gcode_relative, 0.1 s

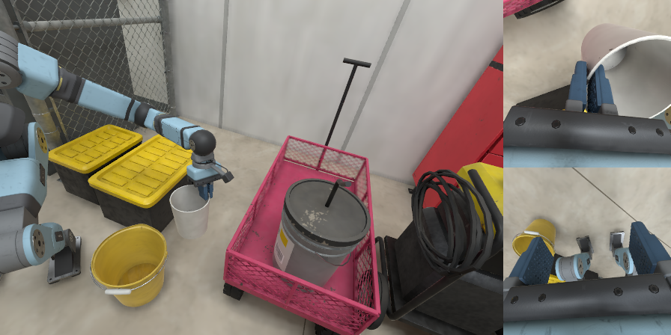R 618 8 733, 0 0 -100, 0 -100 0, 94. L 333 744 641, 24 0 -97, 26 -96 7, 7. Camera 866 590 1177, -69 40 -60, 41 90 13

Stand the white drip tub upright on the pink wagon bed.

T2 G91 G1 X6.6 Y16.1 Z4.2 A0.0 B0.3 C4.4 S0.0
